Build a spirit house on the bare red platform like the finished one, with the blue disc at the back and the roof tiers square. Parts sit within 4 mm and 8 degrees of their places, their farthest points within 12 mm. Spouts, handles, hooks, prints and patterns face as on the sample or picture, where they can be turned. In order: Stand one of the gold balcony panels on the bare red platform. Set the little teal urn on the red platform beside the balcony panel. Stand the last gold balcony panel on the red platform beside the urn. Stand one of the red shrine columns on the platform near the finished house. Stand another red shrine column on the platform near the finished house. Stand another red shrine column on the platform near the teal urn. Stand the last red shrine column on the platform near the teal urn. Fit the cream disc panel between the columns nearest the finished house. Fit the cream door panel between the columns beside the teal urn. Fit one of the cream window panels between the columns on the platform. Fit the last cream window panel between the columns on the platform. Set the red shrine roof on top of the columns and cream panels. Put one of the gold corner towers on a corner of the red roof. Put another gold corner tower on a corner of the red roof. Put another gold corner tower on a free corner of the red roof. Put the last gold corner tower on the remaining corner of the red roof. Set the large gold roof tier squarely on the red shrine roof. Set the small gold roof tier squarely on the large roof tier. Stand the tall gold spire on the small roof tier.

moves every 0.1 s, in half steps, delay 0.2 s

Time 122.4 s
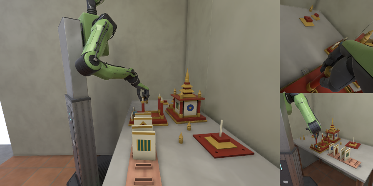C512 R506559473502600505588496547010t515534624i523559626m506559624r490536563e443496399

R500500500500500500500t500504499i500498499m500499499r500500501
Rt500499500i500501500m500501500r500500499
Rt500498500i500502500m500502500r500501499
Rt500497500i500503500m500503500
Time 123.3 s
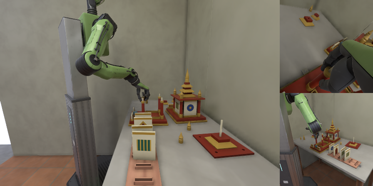C512 R506556473501600503588498547025t514527624i524567626m506566625r490538564e444496398

R497468500497504502500
R497478500
R500488500498500501500
R500496500
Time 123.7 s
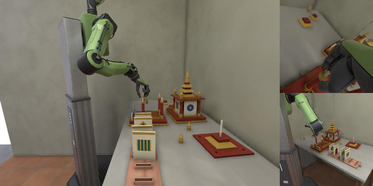C512 R506550473500600501589500545027t515526624i524568626m506567625r490540566e447494396

hold
R498500501500500500500
Rt500503501i500495500m501496501
Rt500504501i500494500
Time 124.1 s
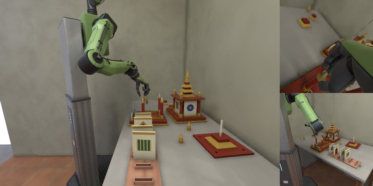C512 R506549473500600500589500545027t515526624i524568626m506567625r490540566e447494397

Rt500504500i500494500m500495500
Rt500506500i500494500m500494500
Rt500506500i500494500m500494500
Ri500494500m500494500
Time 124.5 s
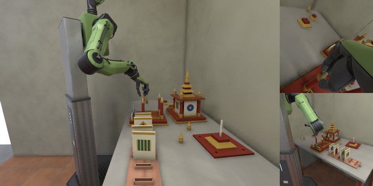C512 R506549473500600500589500545014t515532625i524560626m506560626r490540566e447494397

Ri500498499m500498499
Rt500505498i499496499m500496498r500500499
Rt500503500i500499500m500499500r499500500
Rm500499500
R500500500t500499500r500500501
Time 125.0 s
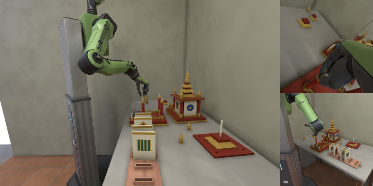C512 R506549473500600500589500545004t515537624i523555625m507556625r490540566e447494397

Rt500504498i500498499m500498499r500500499
Rr500500497
R500502500t500504499i499497499m500497499r500500497
R500510497r500500497
R501516494r500501498
R501522494498498501500i500499500r500501498
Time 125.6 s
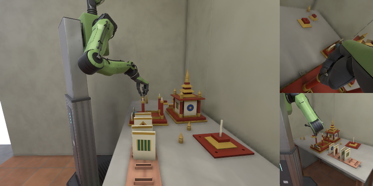C512 R506549472500600500589500545000t515539624i523553625m507554625r490540563e447494397

R499524496
R500524493t500502499
R500524490497500502500t500501500m500500501
Ri500501501m500501501r500500501
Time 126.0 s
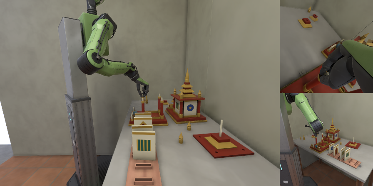C512 R506550473501600501589498546000t515538624i523552624m506553624r490541561e447494397

Rr500500502
R499522491t500502500i501503501
R498512494r500500502
R499500496497504502500t500501500
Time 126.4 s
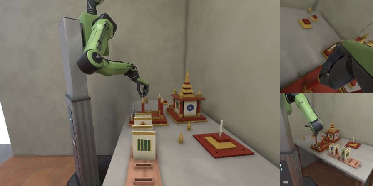C512 R506550473501600502589498546000t515537624i523551624m506552624r490541562e447494396

R502488499
R501476502498504501500
R500470503500504500500r500499501
R497472502500504500500i500499500
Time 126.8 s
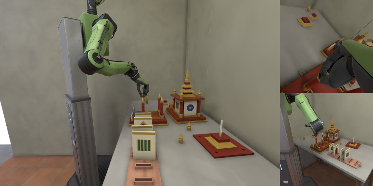C512 R506549472500600500589500545002t515537625i524554625m506554625r490541564e448494396

R497484500i500501500m500501500
Ri500502500m500502500r500500502
hold
Rr500500501
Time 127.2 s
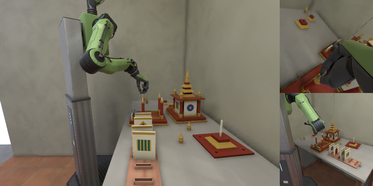C512 R506544472500600500591500543002t515538625i524554625m506554625r490540565e450493395

R500498500500502500500
R506492495498508501500
R517488490498514501500
R530492481498522501500
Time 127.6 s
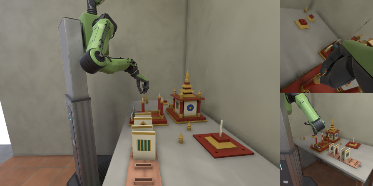C512 R506544472500600500591500541003t515538625i524556625m506556625r490540566e451493395

R539498472497530502500
R545502467498536501500
R548504468497538500500
R550502467498536497500
